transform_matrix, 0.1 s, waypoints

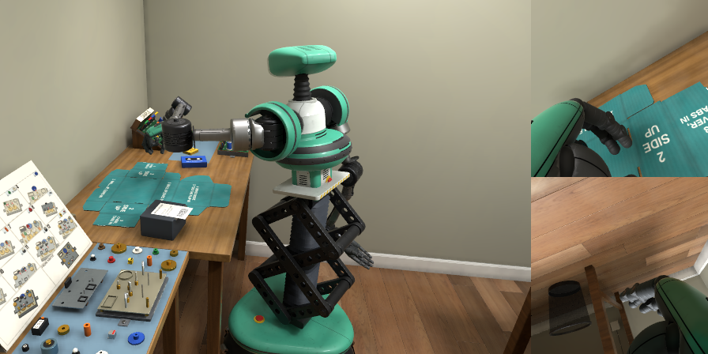R -200 -287 452, -95 32 -1, -20 -63 -75, 96, tips 15 -12 123, 21 106 124, 4 106 125, -13 107 122, -28 104 102. L 597 210 915, 0 0 -100, -75 -66 0, 28, tips 15 -25 125, 25 -68 127, 7 -69 126, -10 -40 63, -22 -40 57. Base. Camera -629 1329 1546, 48 -78 -41, -83 -55 7
right matrix: 0.243 -0.203 -0.948 -0.200 0.711 -0.628 0.317 -0.287 -0.660 -0.751 -0.008 0.452; gripper: 0.096; thumb: 0.015 -0.012 0.123; index: 0.021 0.106 0.124; middle: 0.004 0.106 0.125; ring: -0.013 0.107 0.122; little: -0.028 0.104 0.102
left matrix: 0.661 -0.750 -0.004 0.597 -0.750 -0.661 0.001 0.210 -0.003 0.002 -1.000 0.915; gripper: 0.028; thumb: 0.015 -0.025 0.125; index: 0.025 -0.068 0.127; middle: 0.007 -0.069 0.126; ring: -0.010 -0.040 0.063; little: -0.022 -0.040 0.057
base: 0.000 0.000 0.000

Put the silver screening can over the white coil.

right matrix: 0.244 -0.202 -0.948 -0.200 0.711 -0.628 0.317 -0.287 -0.660 -0.751 -0.009 0.452
left matrix: 0.648 -0.761 -0.004 0.586 -0.761 -0.648 0.000 0.278 -0.003 0.003 -1.000 0.916; gripper: 0.046; thumb: 0.015 -0.016 0.124; index: 0.024 -0.077 0.125; middle: 0.007 -0.077 0.126; ring: -0.010 -0.040 0.065; little: -0.022 -0.040 0.058
base: 0.000 -0.001 0.000
